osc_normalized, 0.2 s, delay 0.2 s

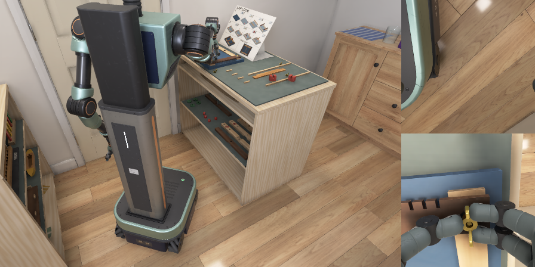R 660 -164 843, 0 0 -100, -68 74 0, 4, tips 0 -13 130, 12 8 130, -12 9 130. L 80 286 368, 0 6 -100, 3 100 6, 126, tips 0 75 145, 12 -74 147, -12 -74 147. Base. Camera -848 -499 1480, 75 20 -62, 26 -97 0

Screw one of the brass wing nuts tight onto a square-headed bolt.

[-0.009, -0.001, 0.000, -0.002, 0.001, -0.616, 1.00, 0.000, 0.000, 0.000, 0.000, 0.000, 0.000, 0.000, 0.000, 0.000, 0.000, 0.000, 0.000, 0.000, 0.000, 0.000, -1.00, 0.000, 0.000, 0.000, 0.000, 0.000, 0.000, 0.000, 0.000, 0.000, 0.000, 0.000, 0.000]
